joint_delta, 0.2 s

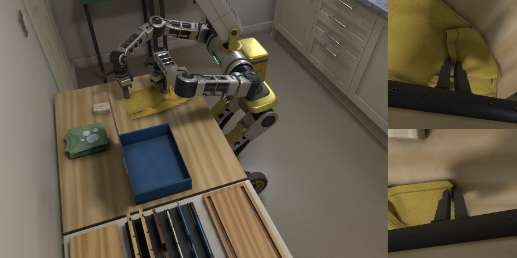R joints 106 13 -110 60 -65 82 34, 553 -70 14, -1 7 -100, 16 -98 -7, 8. L joints 107 7 -97 96 -74 84 24, 373 -45 17, 0 0 -100, -89 -46 0, 9. Torso joints 232. Base. Camera 613 1231 1052, -21 -67 -71, -95 32 -2

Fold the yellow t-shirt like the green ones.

R499498500499500499502498 L501498501502501500504498 B500500500
